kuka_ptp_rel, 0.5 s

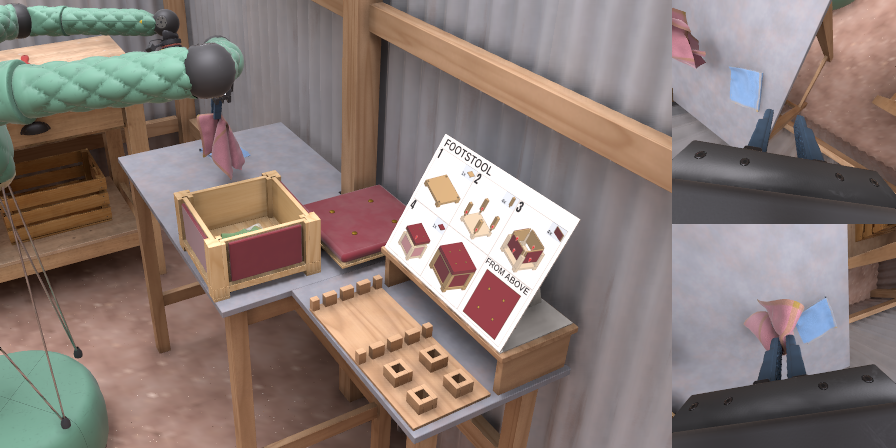R joints 100 33 -108 106 -80 61 71, 741 -5 212, 0 26 -97, 4 97 26, 8. L joints 62 62 -65 103 -82 77 45, 754 343 170, 0 -43 -90, -17 89 -42, 30. Torso joints 725. Base. Camera 44 -1941 1103, 42 74 -53, 87 -49 1

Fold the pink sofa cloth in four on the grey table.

R: PTP_REL {A1 -3.21, A2 -2.76, A3 -1.32, A4 -2.34, A5 -2.88, A6 -2.64, A7 0.95}
R: GRIP(5.1)
L: PTP_REL {A1 0.04, A2 0.01, A3 0.01, A4 0.10, A5 -0.03, A6 0.03, A7 0.11}
